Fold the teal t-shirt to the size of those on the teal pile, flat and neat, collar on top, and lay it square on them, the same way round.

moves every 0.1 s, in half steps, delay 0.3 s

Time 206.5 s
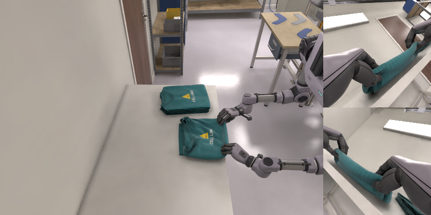C543 R578756483428558461449418473003t515539624i521557626m505556625r489554621l471551609e700722507 L574756434439558554545582463003t515463624i521445626m505445626r489447622l472452609e688722384

R490470502501496494500 L489470499498502495500
R488468501501496494500 L488468501499502493500
R487466502499496493500 L487466500499504493500
R486462501499496493500 L484462501499504493500
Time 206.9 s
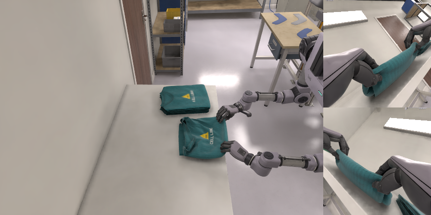C543 R577750483432560459446420472003t515539624i521557626m505556625r489554621l471551609e700722505 L572750433443561555547579461003t515463624i521445626m505445626r489447622l472452609e687722385

R481458501500496491500 L481460501499504493500
R478456502498496490500 L478456502498504490500
R473454504498494490500 L472454501499506488500
R470452505499494488500 L468452501499506488500
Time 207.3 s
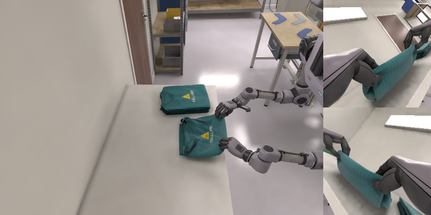C543 R574743483437564456443423471003t515539624i521557626m505556625r489554621l471551609e698722503 L569743434448564556550577459003t514463624i521445626m505445626r489447622l472452609e685722388

R466450505499494488500 L465450502498506487500
R462448503498496487500 L461448504498504487500
R459444505499496486500 L457444504498504487500
R454442505499496486500 L452442504499504486500
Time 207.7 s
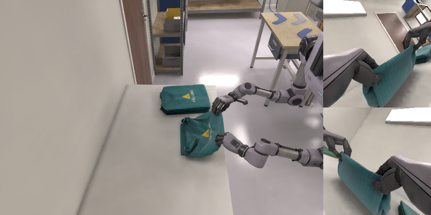C543 R569733484444568453438428469003t515538624i521557626m505556625r489554621l471551609e690723502 L563733434456568558554572457003t514463624i521445626m505445626r489447622l472452609e678723390

R452442506498496487500 L451442503499504486500
R452442506499496488500 L452442504499504488500
R453440507499498488500 L454440505499502488500
R454440505499500488500 L452440504499500488500
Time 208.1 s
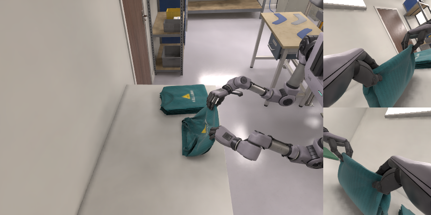C543 R560721485453573450432434468003t515538624i521557626m505556625r489554621l471551609e677723502 L554722435465573559560565454003t514463624i521446626m505445626r489447622l472452609e664723393

R454440505498500490500 L452440504498500490500
R455442503500500491500i498474487 L454442505498500492500
R457444504500500491500m500487494r500495498 L457444504498500490500
R454442505500500491500 L456442506498500490500
